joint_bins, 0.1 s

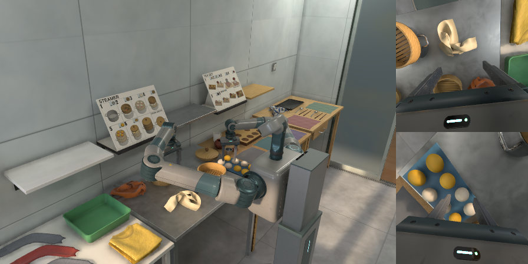R joints 96 56 -94 110 93 -89 96, 564 -327 75, 0 0 -100, 68 73 0, 70. L joints 107 40 -91 100 -75 97 -118, 595 209 206, 0 0 -100, 0 100 0, 128. Torso joints 596. Base. Camera -549 1257 1126, 61 -68 -40, -74 -67 1

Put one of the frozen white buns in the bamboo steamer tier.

128 128 128 128 128 128 128 140 128 128 128 128 128 128 128 255 128 128 128 128
